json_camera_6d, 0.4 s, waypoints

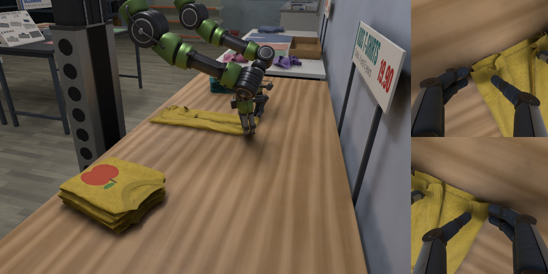R 148 -29 1116, 14 79 60, 19 57 -80, 30, tips 0 -23 145, 12 24 146, -12 23 146. L 193 -93 1244, 1 97 23, -71 17 -68, 40, tips 0 29 145, 12 -28 146, -12 -28 147. Base. Camera 504, 0 -89 -45
{"right": {"position": [0.148, -0.029, 1.116], "rotation": [0.971, -0.226, 0.072, 0.192, 0.570, -0.799], "gripper": 0.030, "thumb": [0.000, -0.023, 0.145], "index": [0.012, 0.024, 0.146], "middle": [-0.012, 0.023, 0.146]}, "left": {"position": [0.193, -0.093, 1.244], "rotation": [0.700, 0.158, -0.696, -0.714, 0.171, -0.679], "gripper": 0.040, "thumb": [0.000, 0.029, 0.145], "index": [0.012, -0.028, 0.146], "middle": [-0.012, -0.028, 0.147]}, "base": [0.000, 0.000, 0.000]}

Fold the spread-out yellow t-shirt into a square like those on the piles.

{"right": {"position": [0.149, -0.020, 1.118], "rotation": [0.971, -0.226, 0.072, 0.192, 0.570, -0.799], "gripper": 0.035, "thumb": [0.000, -0.027, 0.145], "index": [0.012, 0.026, 0.147], "middle": [-0.012, 0.026, 0.147]}, "left": {"position": [0.192, -0.085, 1.248], "rotation": [0.700, 0.158, -0.696, -0.714, 0.171, -0.679], "gripper": 0.040, "thumb": [0.000, 0.029, 0.145], "index": [0.012, -0.028, 0.146], "middle": [-0.012, -0.028, 0.146]}, "base": [0.000, 0.000, 0.000]}
